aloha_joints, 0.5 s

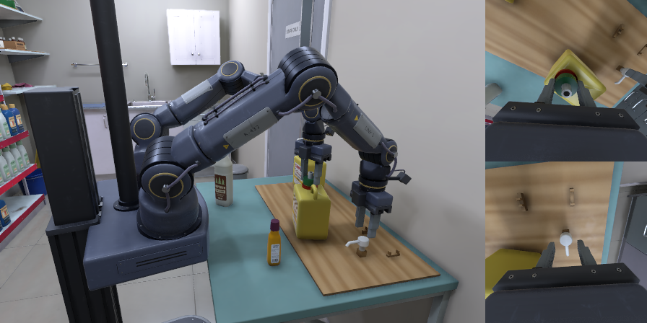R joints 15 48 8 77 -32 55 19, 562 -304 97, 0 0 -100, -19 -98 0, 44. L joints -21 65 29 64 -44 75 -111, 516 -104 175, 0 0 -100, 21 -98 0, 42. Torso joints 580. Base. Camera -13 -802 522, 37 87 -32, 92 -39 0
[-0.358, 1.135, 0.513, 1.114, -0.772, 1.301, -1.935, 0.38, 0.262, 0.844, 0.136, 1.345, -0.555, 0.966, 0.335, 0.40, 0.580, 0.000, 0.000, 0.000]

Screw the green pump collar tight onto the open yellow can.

[-0.287, 1.182, 0.677, 1.113, -0.916, 1.368, -2.759, 0.29, 0.262, 0.845, 0.136, 1.346, -0.556, 0.965, 0.336, 0.40, 0.580, 0.000, 0.000, 0.000]
